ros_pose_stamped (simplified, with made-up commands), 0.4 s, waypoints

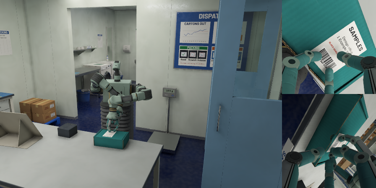R 465 44 919, 73 -13 -67, 66 -11 74, 19, tips 0 -18 146, 15 8 146, -15 9 146. L 557 29 893, 26 -7 -96, 94 -21 27, 34, tips 0 26 146, 21 -12 146, -22 -12 146. Base. Camera 2099 329 1619, -96 -4 -26, -4 100 1
right_pose: {position: {x: 0.4645, y: 0.0443, z: 0.9189}, orientation: {x: 0.698, y: 0.590, z: 0.262, w: 0.311}}
right_gripper: {position: 0.0195}
right_thumb: {thumb_x: 0.0000, thumb_y: -0.0182, thumb_z: 0.1465}
right_index: {index_x: 0.0149, index_y: 0.0085, index_z: 0.1463}
right_middle: {middle_x: -0.0152, middle_y: 0.0094, middle_z: 0.1462}
left_pose: {position: {x: 0.5569, y: 0.0285, z: 0.8925}, orientation: {x: 0.773, y: 0.619, z: 0.080, w: 0.108}}
left_gripper: {position: 0.0344}
left_thumb: {thumb_x: 0.0000, thumb_y: 0.0262, thumb_z: 0.1464}
left_index: {index_x: 0.0215, index_y: -0.0121, index_z: 0.1461}
left_middle: {middle_x: -0.0217, middle_y: -0.0121, middle_z: 0.1464}
base: {forward: 0.0000, left: 0.0000, turn_left: 0.000}

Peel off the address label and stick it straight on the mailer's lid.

right_pose: {position: {x: 0.4544, y: 0.0413, z: 0.9321}, orientation: {x: 0.698, y: 0.590, z: 0.262, w: 0.311}}
right_gripper: {position: 0.0203}
right_index: {index_x: 0.0153, index_y: 0.0086, index_z: 0.1465}
right_middle: {middle_x: -0.0153, middle_y: 0.0094, middle_z: 0.1462}
left_pose: {position: {x: 0.5551, y: 0.0301, z: 0.9023}, orientation: {x: 0.773, y: 0.620, z: 0.078, w: 0.104}}
left_gripper: {position: 0.0471}
left_index: {index_x: 0.0299, index_y: -0.0225, index_z: 0.1491}
left_middle: {middle_x: -0.0252, middle_y: -0.0180, middle_z: 0.1483}
base: {forward: 0.0000, left: 0.0001, turn_left: 0.000}
